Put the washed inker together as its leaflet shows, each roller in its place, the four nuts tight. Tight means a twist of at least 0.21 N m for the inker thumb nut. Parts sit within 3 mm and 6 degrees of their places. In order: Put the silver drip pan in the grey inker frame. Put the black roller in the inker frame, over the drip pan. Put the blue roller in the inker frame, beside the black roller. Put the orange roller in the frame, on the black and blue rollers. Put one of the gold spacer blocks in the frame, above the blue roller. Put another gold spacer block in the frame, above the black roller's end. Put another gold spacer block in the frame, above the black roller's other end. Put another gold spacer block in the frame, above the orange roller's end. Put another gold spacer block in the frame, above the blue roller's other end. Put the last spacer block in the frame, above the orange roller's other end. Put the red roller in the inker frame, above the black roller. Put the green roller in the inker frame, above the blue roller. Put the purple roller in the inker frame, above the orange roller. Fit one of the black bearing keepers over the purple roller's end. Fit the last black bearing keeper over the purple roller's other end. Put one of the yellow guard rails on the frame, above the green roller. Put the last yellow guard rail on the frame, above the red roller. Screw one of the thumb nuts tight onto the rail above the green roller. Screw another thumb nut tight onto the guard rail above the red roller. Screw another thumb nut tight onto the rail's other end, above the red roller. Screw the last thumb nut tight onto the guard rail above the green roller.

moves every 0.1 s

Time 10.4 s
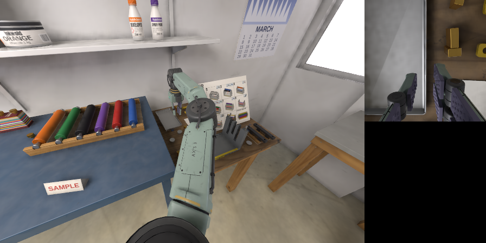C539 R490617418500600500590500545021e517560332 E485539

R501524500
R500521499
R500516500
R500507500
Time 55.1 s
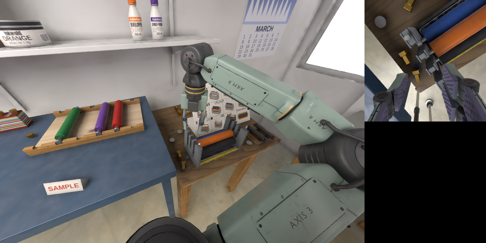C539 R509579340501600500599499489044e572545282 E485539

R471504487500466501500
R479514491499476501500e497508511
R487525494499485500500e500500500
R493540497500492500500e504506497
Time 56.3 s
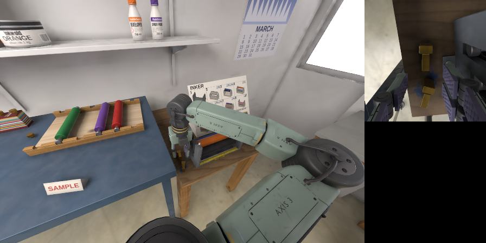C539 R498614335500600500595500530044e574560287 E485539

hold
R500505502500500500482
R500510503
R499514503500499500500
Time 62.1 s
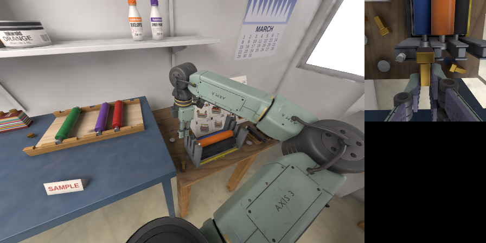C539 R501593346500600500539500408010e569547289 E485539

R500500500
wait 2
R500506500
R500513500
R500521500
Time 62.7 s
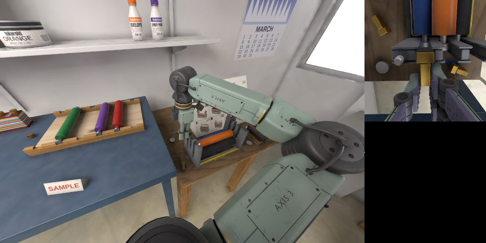C539 R501595346500600500539500408010e570549289 E485539

R500525500
R500526500
R500525500
R500520500
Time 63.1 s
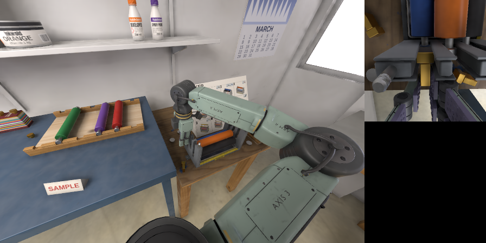C539 R501607346500600499539500408010e571553289 E485539

R500514499
R501507499
R500502500
R500500500
hold
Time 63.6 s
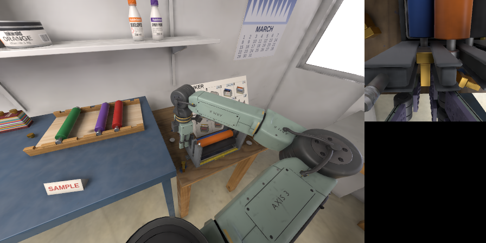C539 R501610346500600500539500408010e572555290 E485539

R500500500500501500511
hold
R500500500500500500500
hold
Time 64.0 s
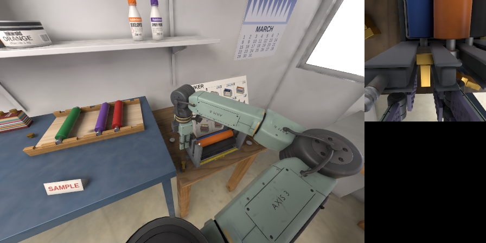C539 R501610346500600500538500407021e572555289 E485539

R500498500
R500491500
R500480500
R500467501e496488499
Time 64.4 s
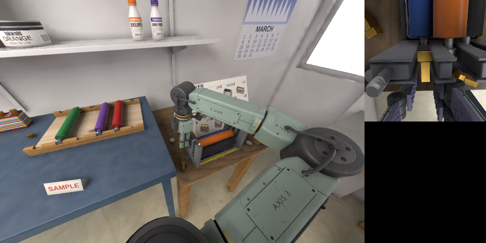C539 R501606346500600500538500408022e571553289 E485539

R500456500e494483499
R500452500e492480499
R500453501e491479500
R501463506500497500500
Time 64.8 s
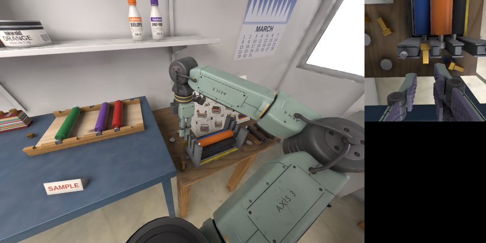C539 R501586346500600500538500408022e568545288 E485539

R504475513500494500500
R509488525501489500500
R513495536502485501500
R515501542502483501500
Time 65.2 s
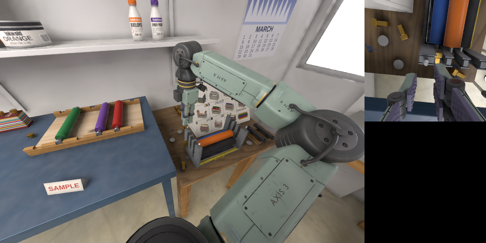C539 R505579356499600501552502414022e565545293 E485539

R515505542502483501500
R512515533502486500500
R509526524502489500500
R507539520502491500500
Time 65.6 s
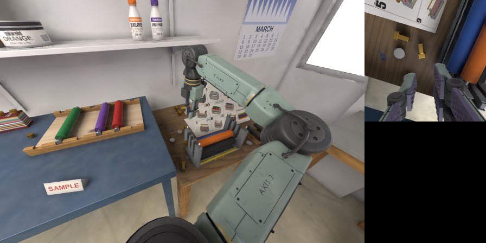C539 R510585370497600502569504427022e563551300 E485539

R506548519501492500500
R505551516501494500500
R504547511501496500500
R503536505501498500500e505523501
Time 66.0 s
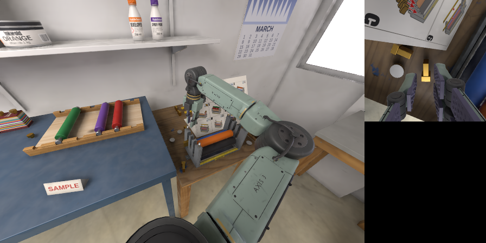C539 R512603377496600503575504433022e564561302 E485539

R501525501e504518500
R500513500e503508498
hold
hold
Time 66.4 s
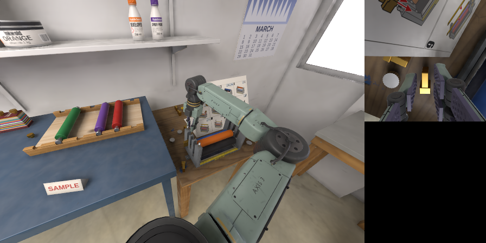C539 R512612377496600503575505434022e565565302 E485539

hold
R498505499500499500500
R497510498
R498514499
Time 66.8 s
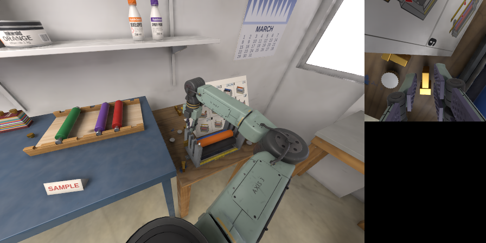C539 R511615377496600503576505435022e566566302 E485539

R500515500
R500515500
R499514501
R500513502
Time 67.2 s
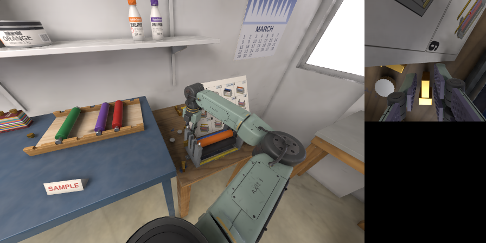C539 R511621377496600503576505435022e566569302 E485539

R502511502
hold
R501501501
hold
hold
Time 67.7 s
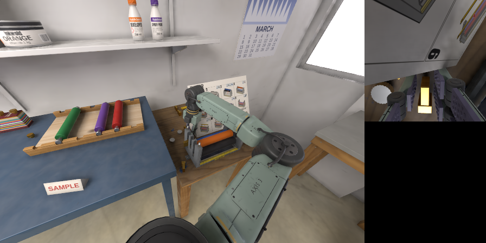C539 R512623378496600503576505435022e566571303 E485539

R499500500500500500478
hold
hold
hold
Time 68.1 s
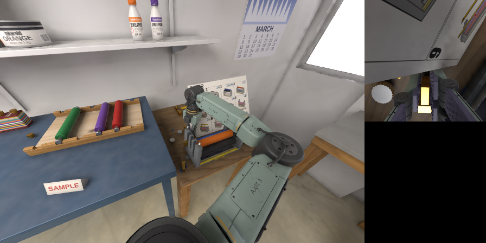C539 R512623378496600503576505435011e566571303 E485539

hold
hold
R500499500
R500490500
